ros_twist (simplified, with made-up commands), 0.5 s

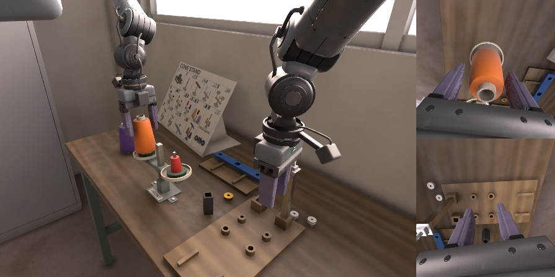R 349 -336 190, 0 0 -100, -98 -21 0, 40. L 280 110 183, 0 -10 -99, 100 4 0, 72. Base. Camera -9 -592 528, 54 70 -46, 80 -61 1

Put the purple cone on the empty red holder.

right_twist: {linear: {x: 0.000, y: 0.000, z: 0.000}, angular: {x: 0.00, y: 0.00, z: 0.00}}
right_gripper: {position: 0.040}
left_twist: {linear: {x: 0.006, y: 0.053, z: 0.126}, angular: {x: 0.02, y: 0.00, z: -0.06}}
left_gripper: {position: 0.076}
cmd_vel: {linear: {x: 0.000, y: 0.000}, angular: {z: 0.000}}
